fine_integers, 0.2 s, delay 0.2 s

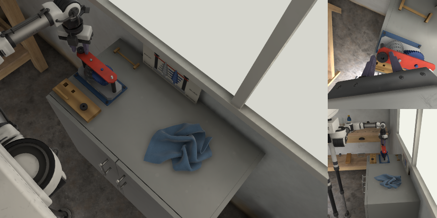R 635 361 146, 0 0 -100, 56 -83 0, 37. Base. Camera 292 -294 1081, 37 25 -90, 67 -73 7
63548,36130,14610,30052,9130,44,3749,0,0,0

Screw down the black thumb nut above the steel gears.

63543,36133,14606,22990,21418,41,3749,0,4,0
